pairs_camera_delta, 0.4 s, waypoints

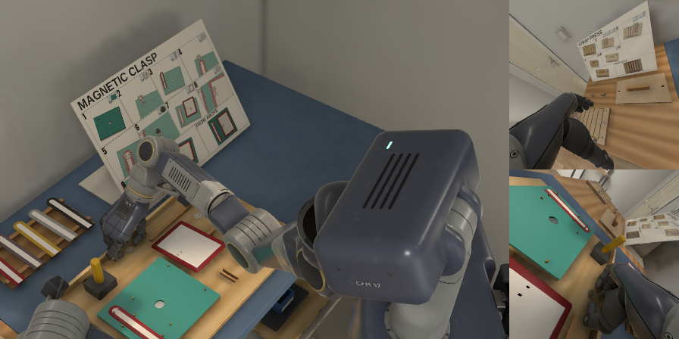R -273 175 1500, -10 67 74, -60 55 -58, 15, tips 17 25 106, 17 68 107, 6 43 74, -10 41 66, -21 39 59. L -342 335 954, 0 73 69, 100 0 0, 96, tips 15 12 123, 21 -106 124, 4 -106 125, -13 -107 122, -28 -104 102. Base. Camera 1167, 0 -73 -69

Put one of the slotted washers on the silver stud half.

R: position x=+0 y=+3 z=+2 rotation rx=+0.1 ry=+0.1 rz=+0.0 grip=-5 thumb thumb_x=+0 thumb_y=+4 thumb_z=+0 index index_x=+0 index_y=-4 index_z=+1 middle middle_x=+0 middle_y=+0 middle_z=+0 ring ring_x=+0 ring_y=+0 ring_z=+0 little little_x=+0 little_y=+0 little_z=+0 | L: position x=+0 y=+0 z=+0
